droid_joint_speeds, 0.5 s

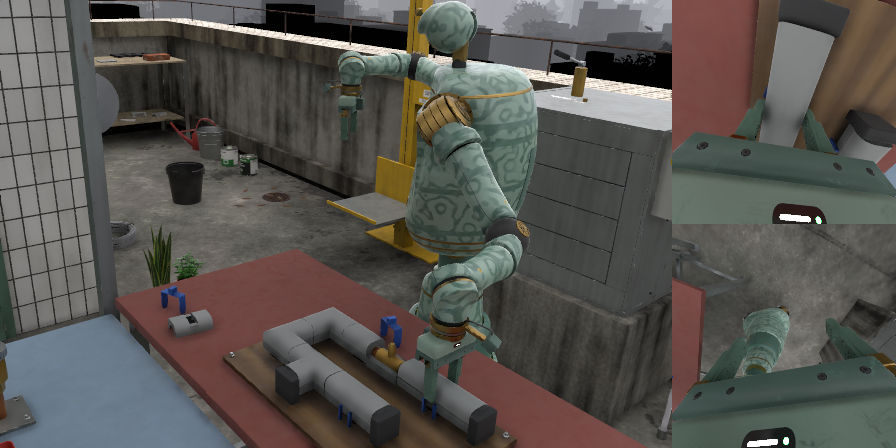R joints 106 59 -94 120 -119 113 -157, 395 -260 305, 0 0 -100, 0 -100 0, 110. L joints -38 28 77 80 86 -116 -66, -37 690 60, 1 0 -100, 59 81 0, 51. Torso joints 403. Base. Camera -93 1715 768, 24 -90 -36, -96 -27 3

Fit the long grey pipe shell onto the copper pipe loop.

[0.00, 0.00, 0.00, 0.00, 0.00, 0.00, 0.00, 0.00, 0.00, 0.00, 0.00, 0.00, 0.00, 0.00, 0.01, 0.39, 0.000, 0.000, 0.000, 0.000]
